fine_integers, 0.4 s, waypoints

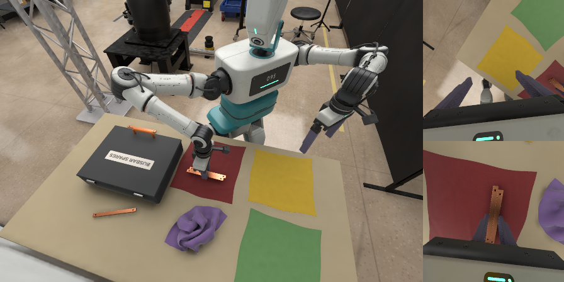R 248 -381 27, 0 0 -100, 68 -73 0, 27. L 441 -7 217, 0 0 -100, 0 -100 0, 128. Base. Camera 612 -551 780, -53 30 -79, 51 86 -2
24765,-38144,2725,29217,11542,46,2723,44073,-734,21658,31415,25,-6,12800,0,0,0

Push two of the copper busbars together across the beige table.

24456,-37857,2425,29240,11553,26,1578,44067,-711,21665,31411,25,-1,12800,-2,-4,-2
